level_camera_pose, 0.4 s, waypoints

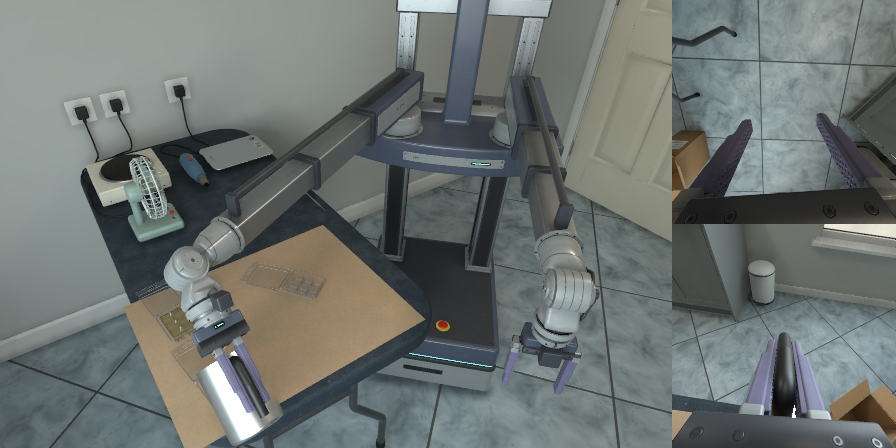R -133 674 436, 50 57 -65, -79 0 -61, 16. L 354 777 534, 0 100 0, 98 0 -21, 80. Camera 835, -1 60 80, 100 1 0
R467669359550557435421500439016 L588694384500600500598500479080

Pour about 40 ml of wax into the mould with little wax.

R467669358550558435421500439000 L588695383500600500598500479080
